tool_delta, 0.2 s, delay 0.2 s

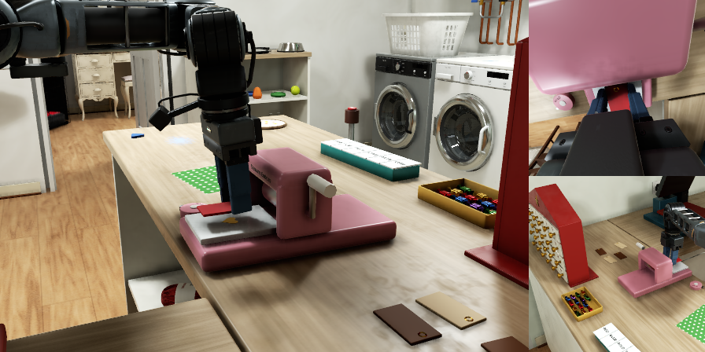R -45 255 731, 8 100 3, 36 0 -93, 39. Camera 328, 0 29 96, 100 1 0

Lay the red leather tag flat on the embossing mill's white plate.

R503500504500500500492
